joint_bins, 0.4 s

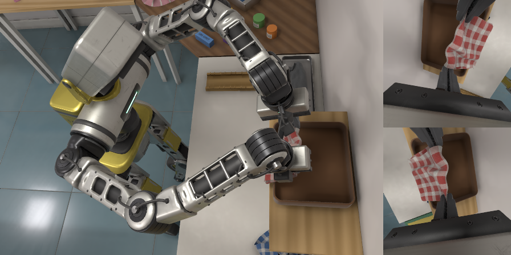R joints 107 16 -78 56 94 -92 -62, 589 -71 426, 26 24 -94, 93 21 31, 4. L joints 125 5 -108 56 110 -89 -29, 565 41 436, 32 7 -95, -92 -21 -32, 2. Torso joints 445. Base. Camera 592 -376 1222, -30 38 -88, 92 34 -17

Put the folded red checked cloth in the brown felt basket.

122 124 122 125 118 146 128 7 120 132 124 133 114 146 125 5 128 128 128 128
